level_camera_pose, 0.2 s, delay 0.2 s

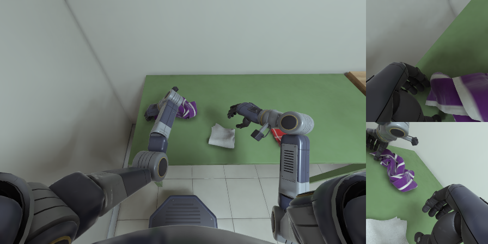R 228 518 354, -13 97 21, -52 -25 82, 37, tips 15 20 124, 21 73 126, 4 73 126, -12 74 122, -28 75 109. L -151 670 482, -2 100 1, 95 2 -30, 53, tips 15 -13 124, 21 -80 125, 4 -80 125, -13 -81 121, -28 -83 109. Base. Head 0 56. Camera 1491, 0 83 56, 100 0 0
R557629339487597521448475582037t500500500i500500500m500500500r500500500l500500500 L462667371498600501595502470053t500500500i500500500m500500500r500500500l500500500 B500500500 E500500

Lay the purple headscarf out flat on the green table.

L462669371498600501595502470047t500495500i500504500m500504500r500504500l500504500
